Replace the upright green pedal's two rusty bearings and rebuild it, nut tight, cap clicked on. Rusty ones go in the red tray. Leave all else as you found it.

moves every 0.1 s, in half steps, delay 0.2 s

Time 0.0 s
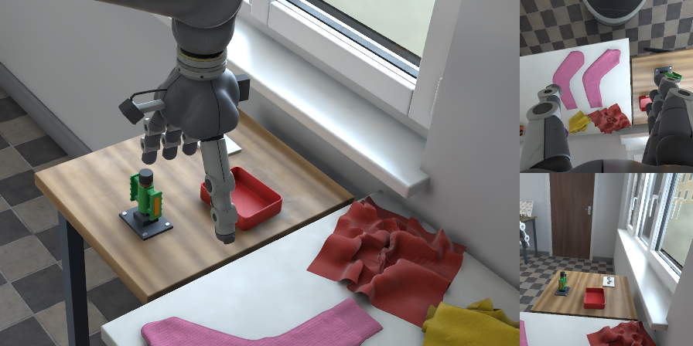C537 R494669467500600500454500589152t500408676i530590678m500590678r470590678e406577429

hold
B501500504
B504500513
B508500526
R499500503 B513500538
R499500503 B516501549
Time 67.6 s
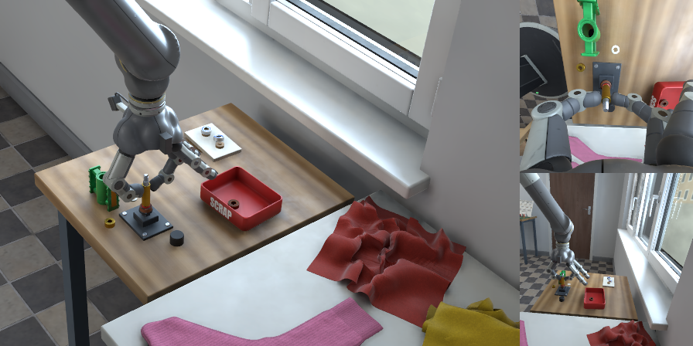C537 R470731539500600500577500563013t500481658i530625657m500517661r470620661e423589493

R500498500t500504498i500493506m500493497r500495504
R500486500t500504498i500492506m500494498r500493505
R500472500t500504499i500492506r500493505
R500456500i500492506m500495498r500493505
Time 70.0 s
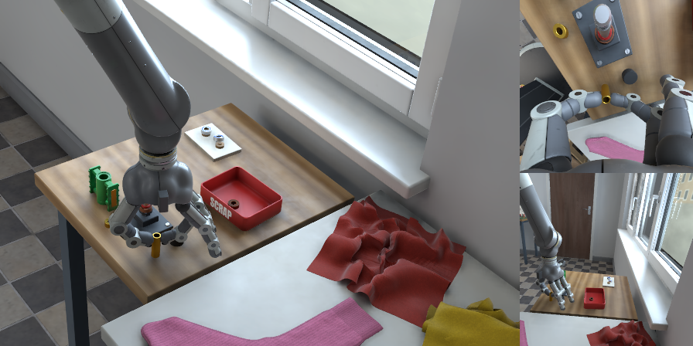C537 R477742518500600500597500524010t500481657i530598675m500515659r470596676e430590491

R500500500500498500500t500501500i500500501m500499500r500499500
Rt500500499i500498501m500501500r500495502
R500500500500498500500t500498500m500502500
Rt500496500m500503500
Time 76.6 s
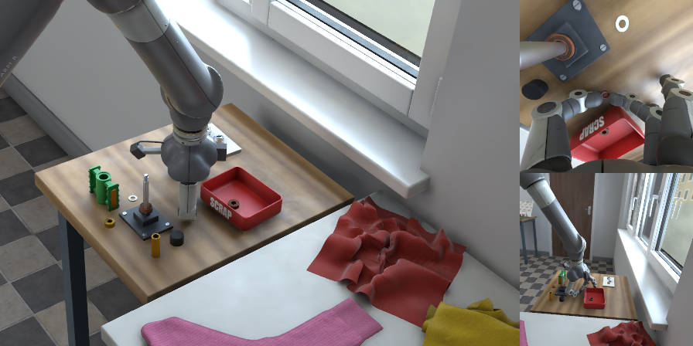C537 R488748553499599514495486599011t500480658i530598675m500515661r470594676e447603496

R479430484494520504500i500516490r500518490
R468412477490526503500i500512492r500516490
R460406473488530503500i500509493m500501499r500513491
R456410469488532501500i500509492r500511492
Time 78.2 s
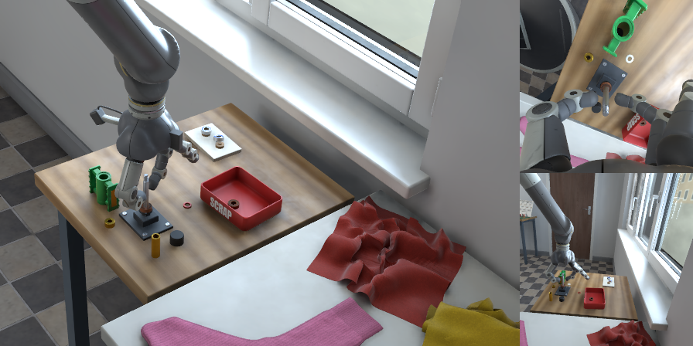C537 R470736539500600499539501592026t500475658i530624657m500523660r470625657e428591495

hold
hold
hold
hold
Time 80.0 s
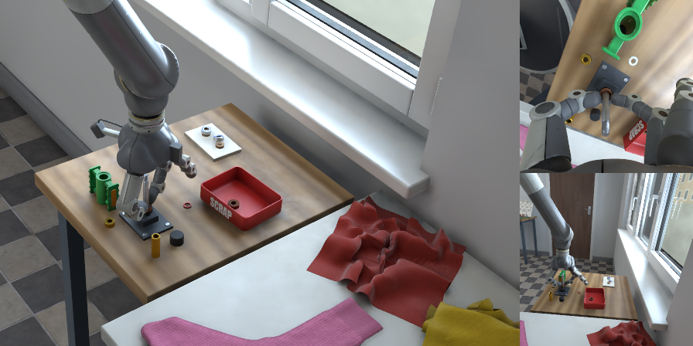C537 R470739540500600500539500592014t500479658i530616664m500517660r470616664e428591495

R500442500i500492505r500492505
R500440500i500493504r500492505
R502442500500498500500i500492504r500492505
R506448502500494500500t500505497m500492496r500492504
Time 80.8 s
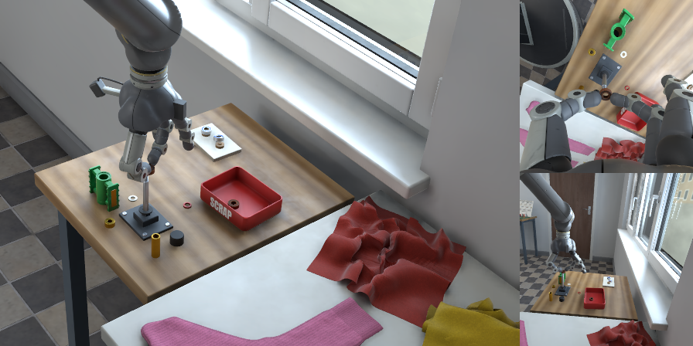C537 R474718541501600501531499595014t500480658i530599675m500516660r470597675e424585486

R589524537500432500500
R592528535502428500500
R590532535502428498500
R586534535502432498500
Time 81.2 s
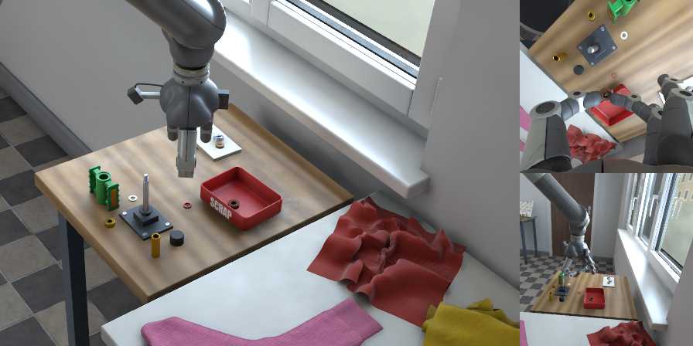C537 R492721549499600499485501599014t500480658i530595676m500516660r470595676e439596493

R576534532502442498500
R562530525502456498500
R543524517502472498500
R523516512500484498500
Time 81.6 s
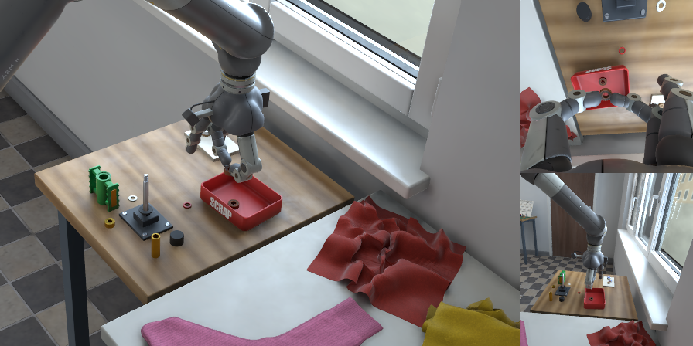C537 R510729556499600500441500580014t500480658i530595676m500516660r470595676e453608497

R512510505500492498500
hold
hold
hold
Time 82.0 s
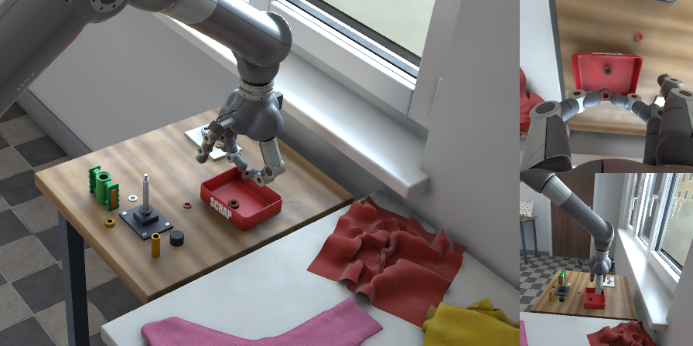C537 R515732558500600500432500573014t500480658i530595676m500516660r470595676e456612498

hold
R502514504
R502528506500498500500
R502542504
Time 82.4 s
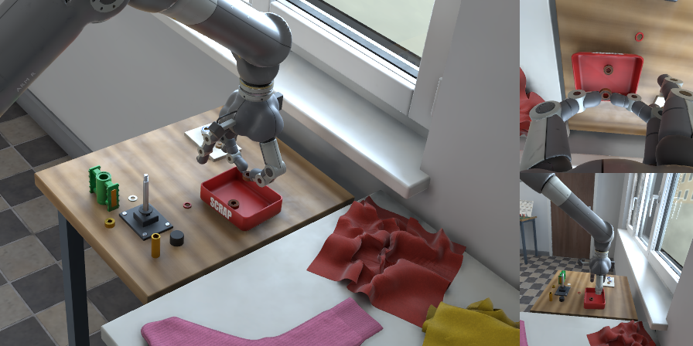C537 R515732558500600500432500573014t500480658i530595676m500516660r470595676e456612498

R500546502
R500536500
R500522500
R500510500
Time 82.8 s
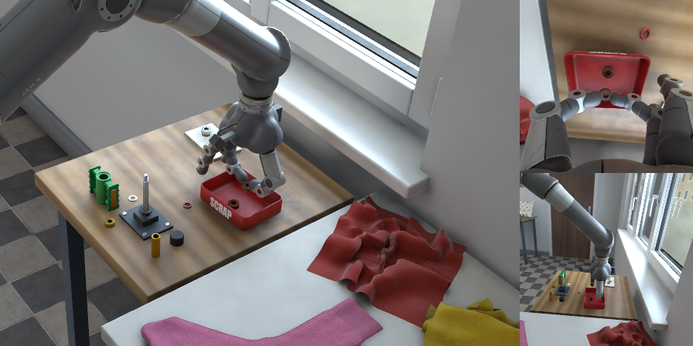C537 R516742559500600500431500573014t500480658i530595676m500516660r470595676e459617501

hold
hold
hold
Rt500504498m500494497
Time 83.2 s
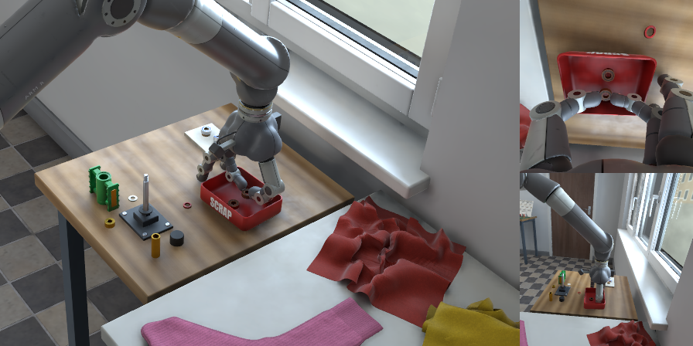C537 R516744559500600500431500573014t500480658i530595676m500516660r470595676e459618501

R500500500500498500500t500501499m500498499
Rt500499500m500501500
R500496500t500498500m500502500
R500486500t500496500m500504500
R498474502t500495500i500511494m500506500r500511494
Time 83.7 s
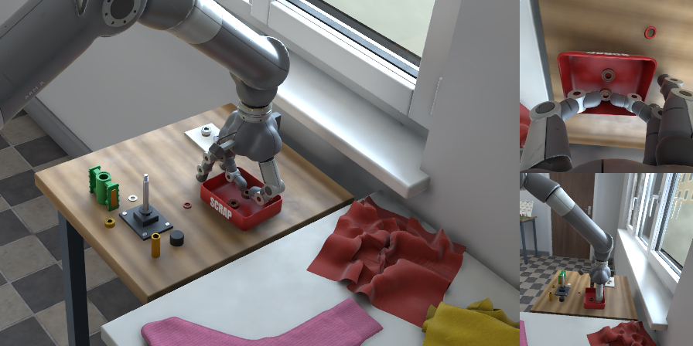C537 R516743559500600500431500572015t500479658i530595676m500517660r470595676e459618501

R493470515500492500500i500517491r500517491
R485474535500480500500t500498500i500520488r500517490
R473482560500462500500i500516489r500515490
R464488579500444500500i500512490r500513490
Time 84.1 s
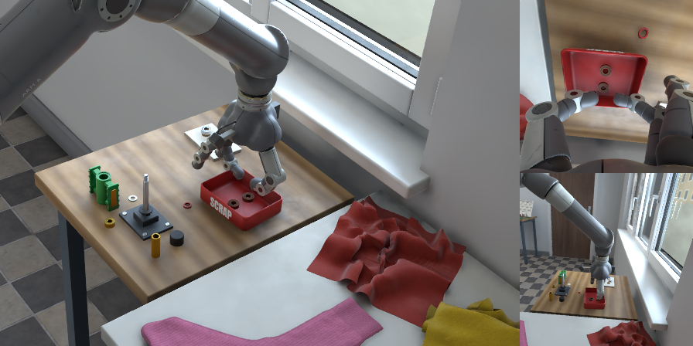C537 R514738563500600500426500567024t500475658i530610668m500522660r470609668e457616501

R461494589500434500500i500509492
R461496589500428500500i500506495r500507495
R461498589500426500500i500504497r500504497
R461500589500426500500r500502498
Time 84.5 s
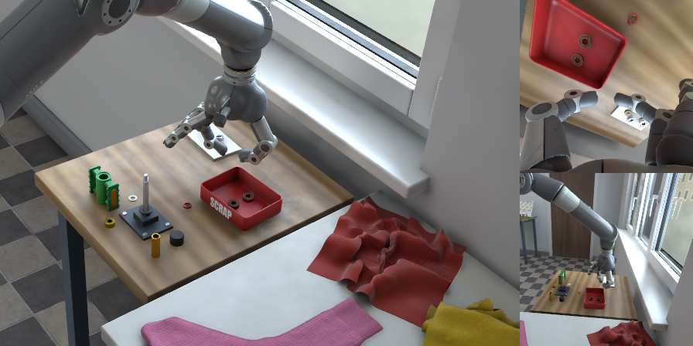C537 R506736581500600500403500524025t500474658i530623658m500523660r470622659e456622508

R461502589500430500500
R463504583502438498500r500503497
R469506566502454498500
R478506548502470500500r500505496
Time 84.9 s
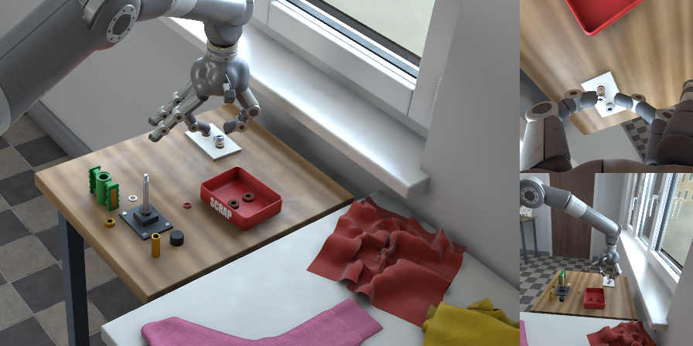C537 R497736600500600500404500471025t500474658i530625657m500523660r470620661e454634518

R488508531502480500500r500505496
R493508517500488500500r500503497
R495504508r500501499
R500502504r500501499
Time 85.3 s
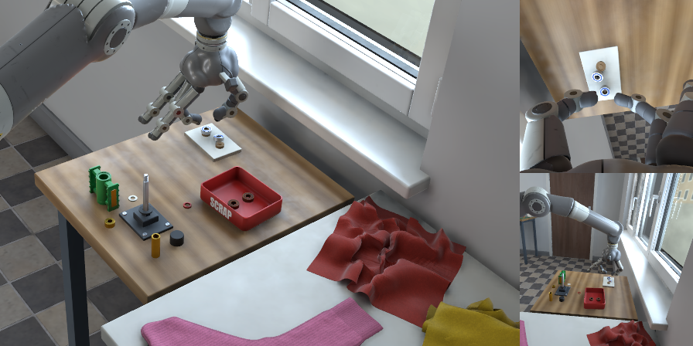C537 R493738608500600500411500455025t500474658i530625657m500523660r470624658e452641523

R502500500r500503497
Rr500503498
hold
Rr500501499
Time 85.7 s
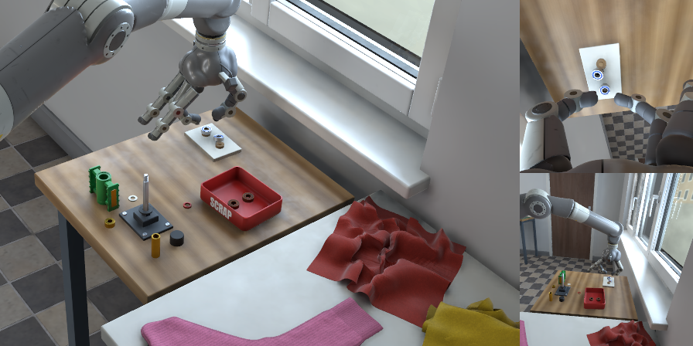C537 R493738609500600500411500455025t500474658i530625657m500523660r470623658e452642523

hold
hold
R500512502
R500524504
R500528504
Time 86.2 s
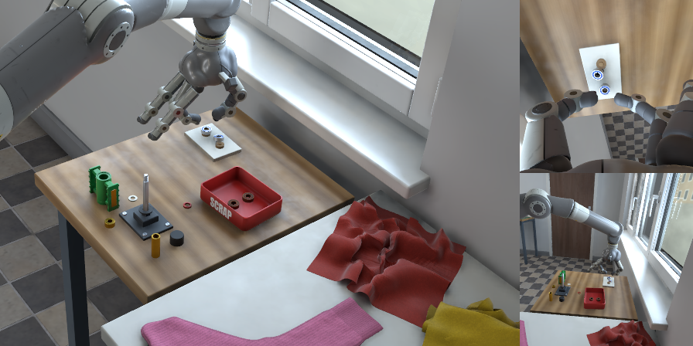C537 R493738609500600500411500455025t500474658i530625657m500523660r470625657e452642523

R500522502
R500512500
hold
hold
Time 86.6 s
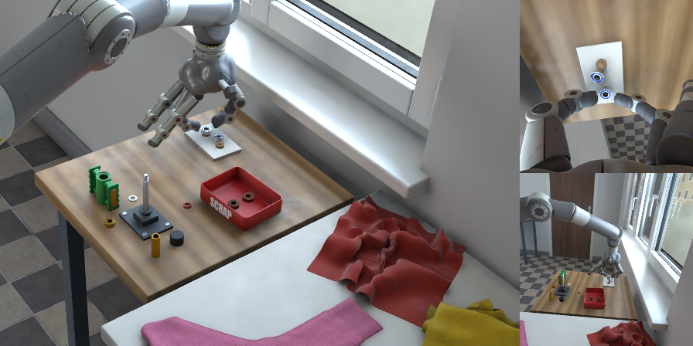C537 R493743609500600500411500455025t500474658i530625657m500523660r470625657e452645524

hold
Rt500505500m500495500
hold
Rt500505500m500495500
Rt500504500m500495500
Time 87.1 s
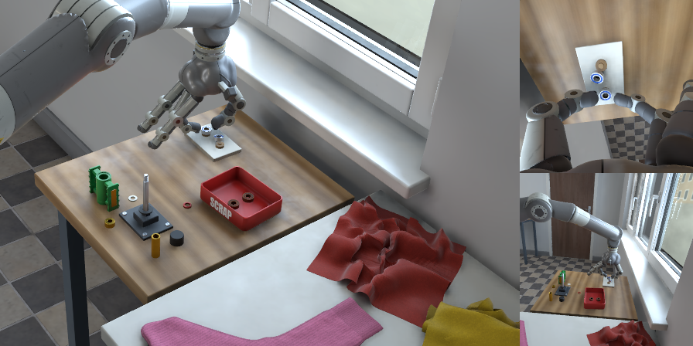C537 R493744609500600500411500455019t500477658i530625657m500520660r470625657e452645524

Rt500503500m500495500
Rt500503500m500495500
Rt500500499i500499501m500498499
Rt500502498i500495504m500495497r500496503
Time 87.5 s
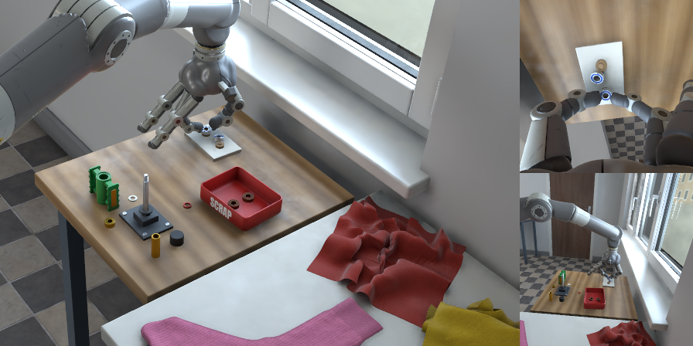C537 R493744609500600500411500455013t500480659i530625657m500516661r470625657e452645524

Rt500504496i500493506m500493495r500493506
Ri500493506r500493506
R498492498500502500500t500506497i500492506m500492496r500492506
R497480492500508500500i500492506r500492506
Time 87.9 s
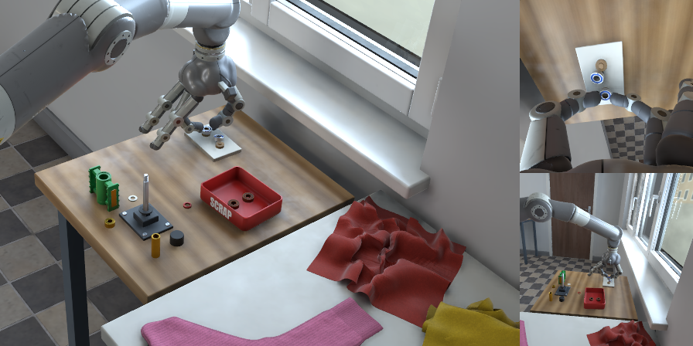C537 R493744609500600500411500455014t500479658i530619662m500516660r470619662e452645524

R492468475500522500500i500492506r500492506
R484464449500542500500i500492505r500492505
R477464430500562500500i500492505m500491496r500492505
R472464420500576500500i500492505r500493504
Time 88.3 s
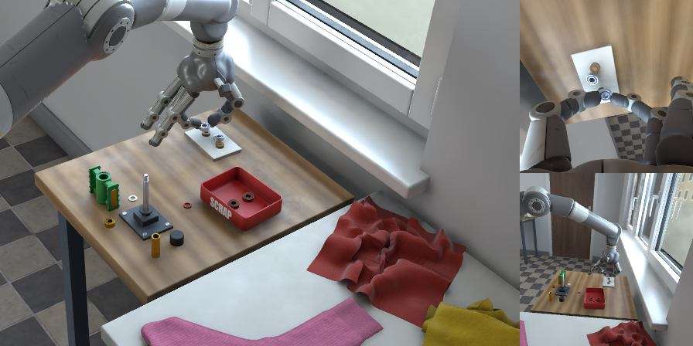C537 R491738603500600500404500472013t500479658i530610669m500516660r470610669e452634520

R470464415500586500500i500492504r500492504
R471466411500594502500
R471466411498598502500r500494503
R471468411498600502500i500496502r500494502
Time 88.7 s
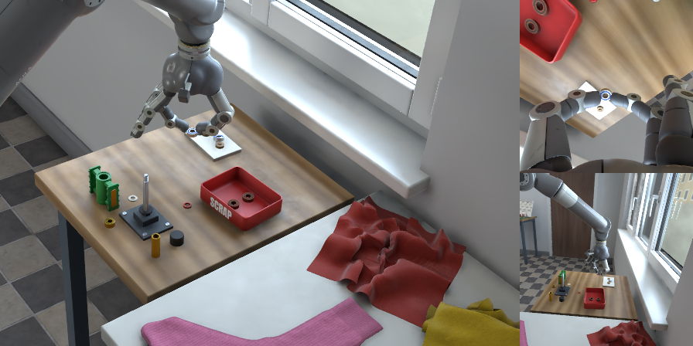C537 R485730585501600501406500535013t500479658i530599674m500516660r470600674e446612508

R469470413498602502500
R469470411498602502500
R469470409498600502500
R467470405500596502500
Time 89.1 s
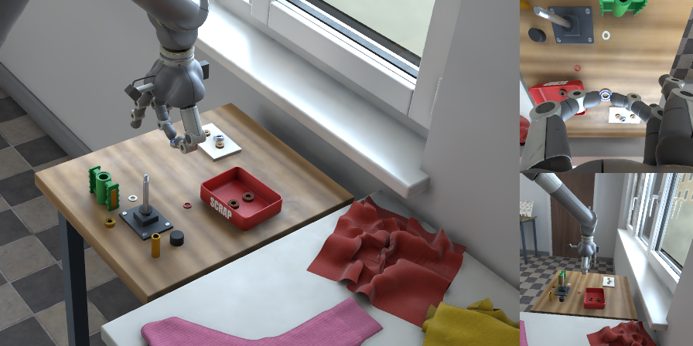C537 R479724565501600501458500591013t500479658i530596676m500516660r470594676e434596498

R469472407500590502500
R474480420498572502500
R479488438498550502500
R487494461498530502500
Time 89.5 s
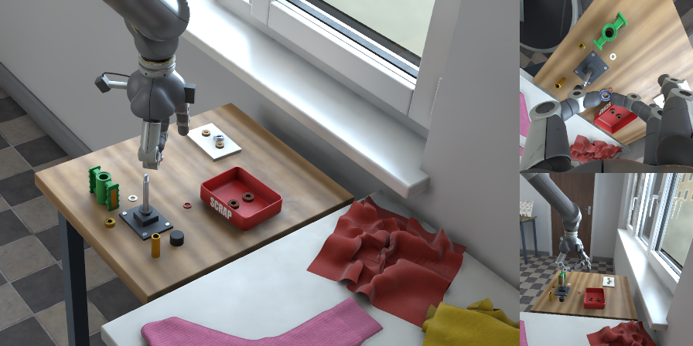C537 R472718546501600501523499597013t500479658i530596676m500516660r470594676e423586487

R492500477498516502500
hold
R500500498498502500500
hold
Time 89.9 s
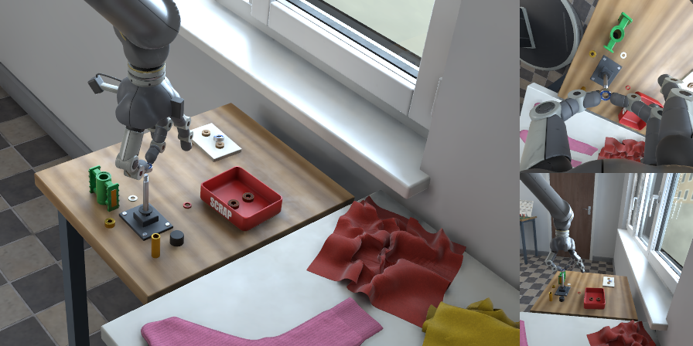C537 R470717540500600501538499592013t500479658i530596676m500516660r470594676e421584483

hold
R500508500
R500516500
R500520500
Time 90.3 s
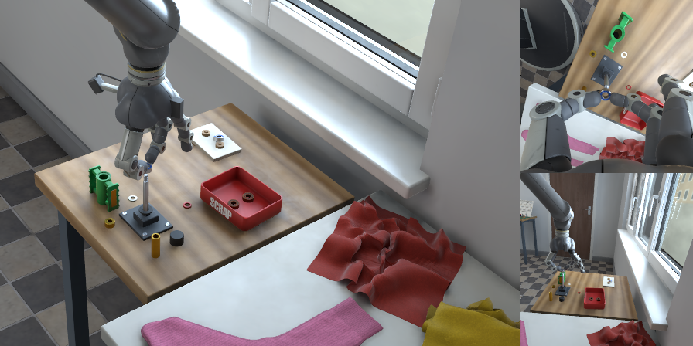C537 R470718539500600500539500592013t500479658i530596676m500516660r470594676e421584484

R500522500
R500528500
R500532500
R500542500e510516525
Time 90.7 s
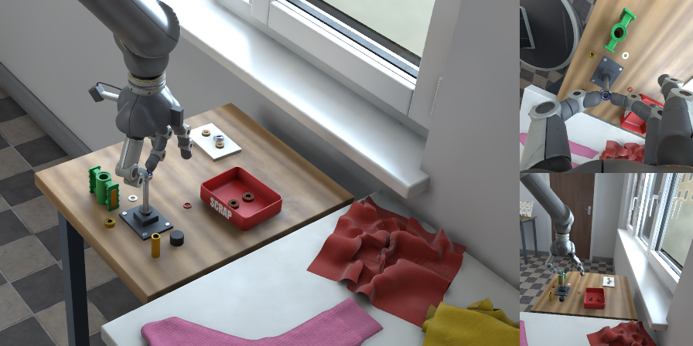C537 R470723539500600500539500592013t500479658i530596676m500516660r470594676e423585487

R500552498e514520531
R500558498
R500554498
R500540498
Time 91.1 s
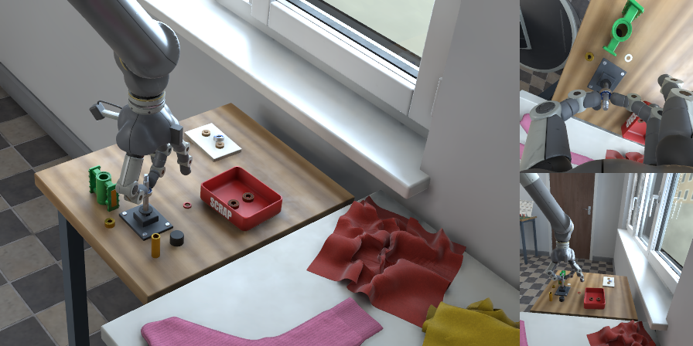C537 R470734540500600500539500592013t500480658i530596676m500516661r470594676e426590493

R500526498
hold
R500504500
hold
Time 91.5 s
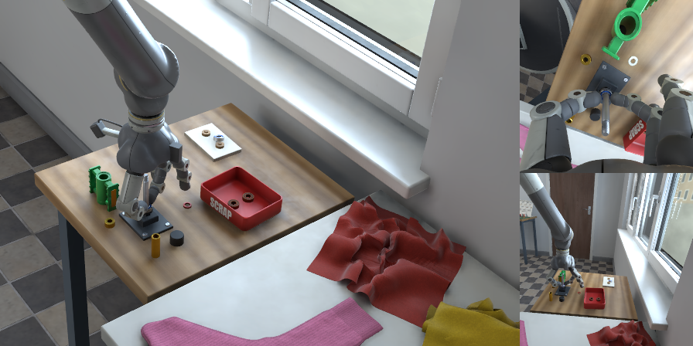C537 R470740540500600500539500592013t500480658i530596676m500516661r470594676e429592496

hold
hold
hold
hold
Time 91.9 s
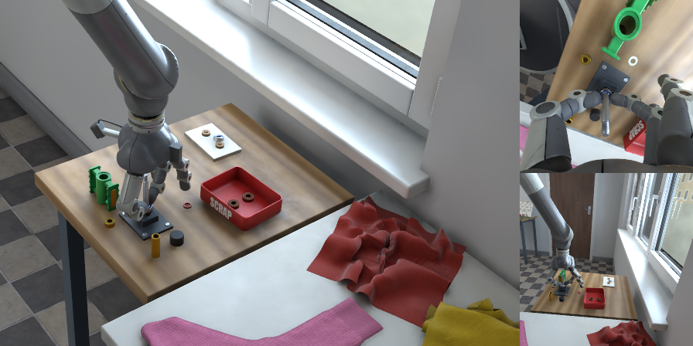C537 R470740540500600500539500592013t500480658i530596676m500516660r470594676e429592496

hold
R500500500
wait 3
R500502500500498500500t500504498i500499500
Rt500502499m500496498
R500502498500498500500t500499500i500501500m500501500
R500500498t500498500i500501500m500502500
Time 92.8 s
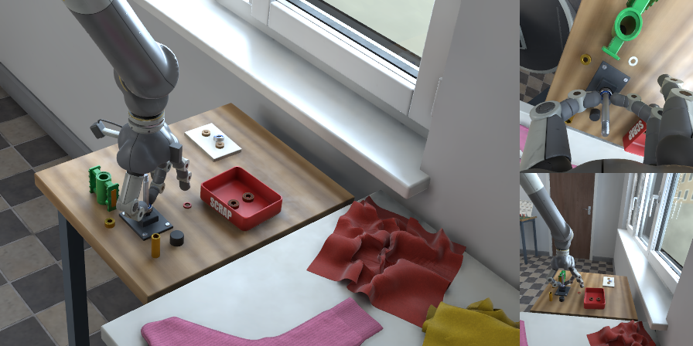C537 R470740540500600500538500593013t500479658i530595676m500516660r470594676e429592496

R500486500t500497500m500503500
R500470500500502500500t500498500
R500452500i500512494m500502500r500512494
R500440500i500517490r500517491
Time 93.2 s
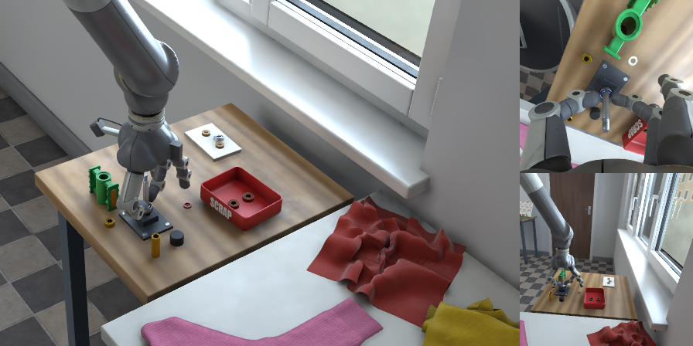C537 R470737539500600500538500593018t500477658i530596676m500519660r470594676e427591494

R502436500t500501500i500516490r500522488
R502436500i500513491r500515490
R504438502500494500500i500513490r500513491
R508444507500488500500i500511491
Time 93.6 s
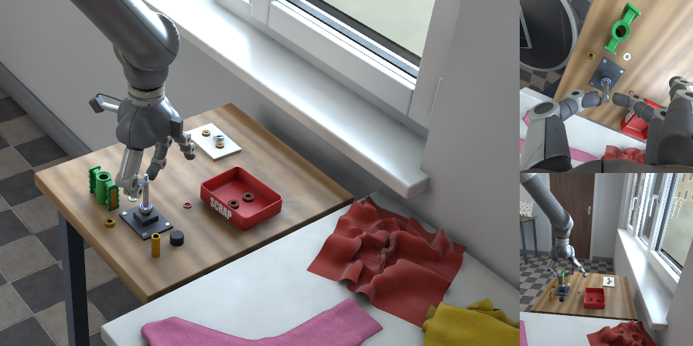C537 R471723539500600500538500592019t500478658i530613666m500520660r470617664e422585487

R519472516500482500500r500509492
R534508527498478502500r500505496
R544544533498470502500r500505496
R547568536500460500500
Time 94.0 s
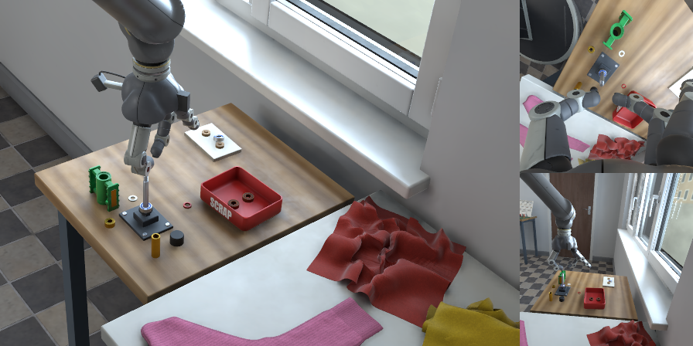C537 R475717543500600500526500597018t500478658i530624657m500520660r470622659e423585486

R546580534502456498500r500501499
R542582531502458498500r500501499
R532572525500466500500
R523556518502476500500r500502498
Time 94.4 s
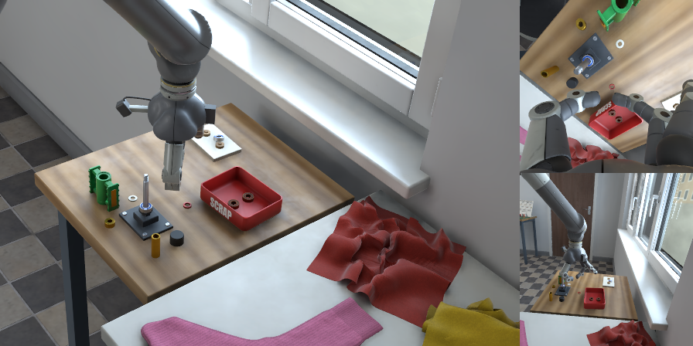C537 R485733550500600500495500600018t500478658i530624657m500520660r470623658e436597497

R513538511502486498500
R508524505502492498500
hold
hold
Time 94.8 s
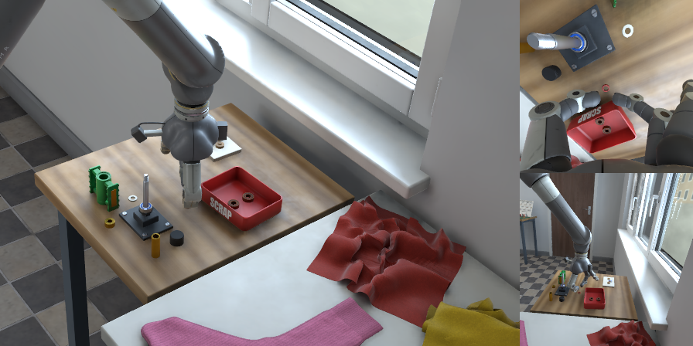C537 R488743553500600500482500598018t500478658i530624657m500520660r470623659e442603501

Rr500503497
hold
hold
R500514500
R500526500
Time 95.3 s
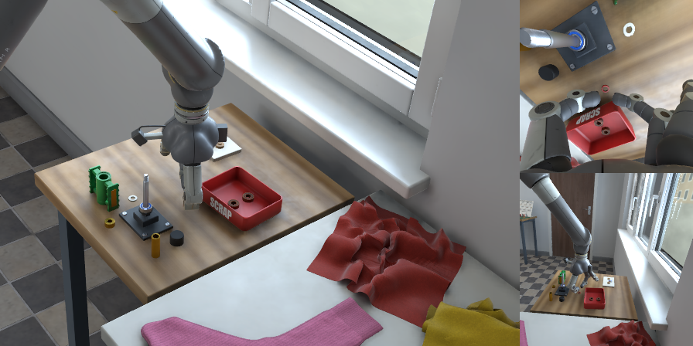C537 R488743553500600500482500598018t500478658i530624657m500520660r470623659e442603501

R500528500
R500522500
R498512500
hold
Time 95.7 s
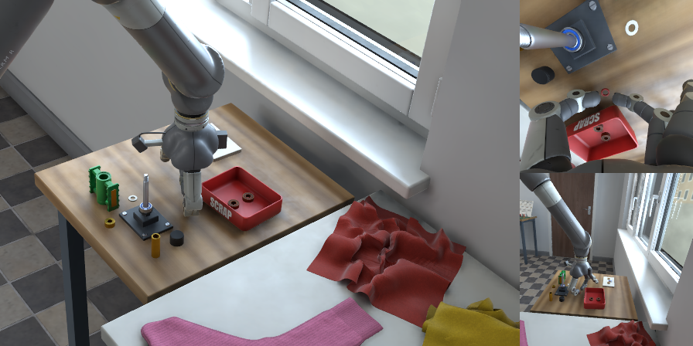C537 R488748553500600500482500598018t500478658i530624657m500520660r470622659e444606503

hold
R500500498
hold
hold
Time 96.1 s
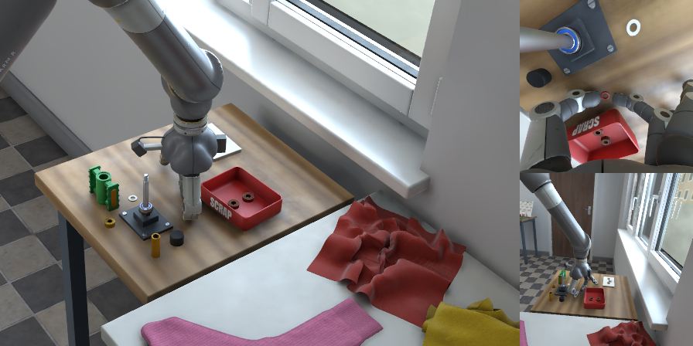C537 R488749553500600500482500598018t500478658i530624657m500520660r470622659e444606503

Rt500505500m500495500r500502498
hold
Rt500505500m500495500
Rt500504500m500495500
Rt500504500m500495500
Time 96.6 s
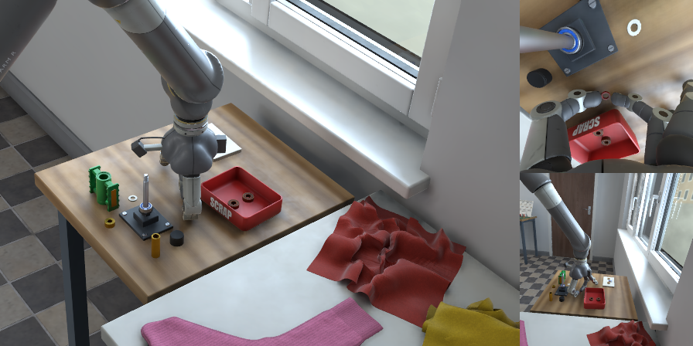C537 R488749553500600500482500598011t500482658i530624657m500516660r470622660e444606503

Rt500499499m500498499
Rt500501498i500496504m500495497r500501499
Rt500502497i500493506m500494496r500496504
R500494500i500493506m500495497r500492506
